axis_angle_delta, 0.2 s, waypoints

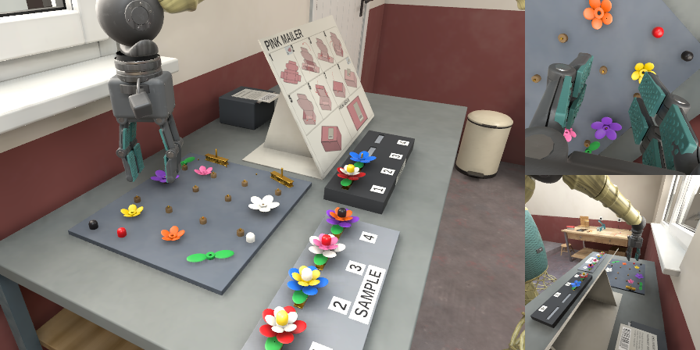R 856 -17 105, -1 0 -100, 100 9 -1, 51. Base. Camera 594 529 404, 13 -87 -48, -99 -16 1

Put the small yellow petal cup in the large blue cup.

position: 3.7 1.4 -1.9; rotation: 0.01 -0.92 -0.39 0.7
base: 0.0 0.0 0.0
